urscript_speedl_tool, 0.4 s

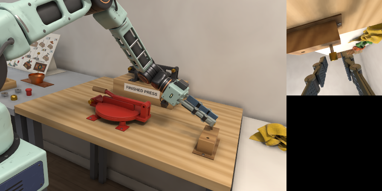R 265 314 686, 81 41 -41, 45 0 89, 36. Base. Camera 406, 3 34 94, 100 -9 0

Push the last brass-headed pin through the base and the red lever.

speedl(in_tool([0.001, -0.002, 0.012, -0.01, 0.00, 0.01]), a=5)
rq_move(254)
set_base([0.000, 0.000, 0.000])
